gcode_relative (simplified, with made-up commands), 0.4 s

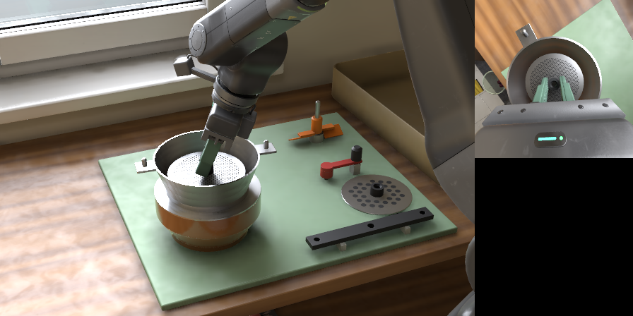R 600 -47 922, 29 21 -93, 58 -82 0, 23. Camera -139 662 1571, 58 -62 -53, -73 -68 -1

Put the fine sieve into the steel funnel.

G91 G1 X-0.5 Y0.1 Z-25.6 A0.0 B-0.5 C0.0 S0.0
